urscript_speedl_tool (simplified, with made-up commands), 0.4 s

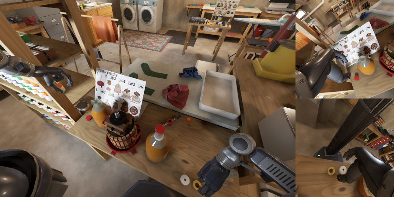R 256 597 59, -1 100 -1, -72 -1 -69, 61, tips 15 9 124, 24 85 125, 7 85 125, -10 40 66, -22 39 60. L -414 372 419, 14 99 -3, -41 3 -91, 37, tips 15 -21 124, 24 -73 126, 6 -73 125, -10 -40 66, -21 -39 60. Base. Camera 1493, 0 74 68, 100 0 0

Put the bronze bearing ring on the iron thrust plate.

right: speedl(in_tool([0.002, 0.000, 0.153, 0.01, 0.00, -0.01]), a=5)
right: rq_move(93)
right: set_thumb([0.000, 0.000, 0.000])
right: set_index([0.000, 0.000, 0.000])
right: set_middle([0.000, 0.000, 0.000])
right: set_ring([0.000, 0.000, 0.000])
right: set_little([0.000, 0.000, 0.000])
left: speedl(in_tool([0.000, 0.000, 0.000, 0.00, 0.00, 0.00]), a=5)
left: rq_move(157)
left: set_thumb([0.000, 0.000, 0.000])
left: set_index([0.000, 0.000, 0.000])
left: set_middle([0.000, 0.000, 0.000])
left: set_ring([0.000, 0.000, 0.000])
left: set_little([0.000, 0.000, 0.000])
set_base([0.000, 0.000, 0.000])
